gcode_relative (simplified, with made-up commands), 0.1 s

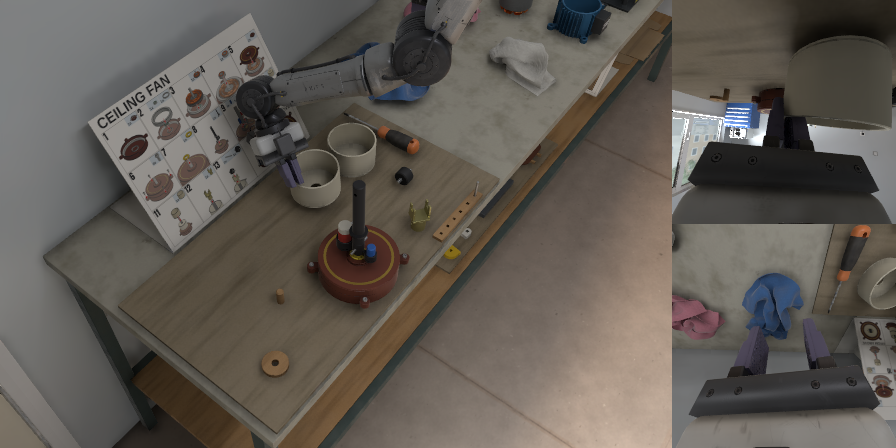R 60 -56 248, 0 0 -100, 67 74 0, 45. L 420 185 92, -18 61 -77, -97 -23 5, 6. Base. Camera 615 1105 1105, -19 -60 -78, -96 30 0

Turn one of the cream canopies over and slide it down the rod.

T2 G91 G1 X-0.6 Y1.9 Z1.7 A-1.9 B2.6 C-6.5 S0.4
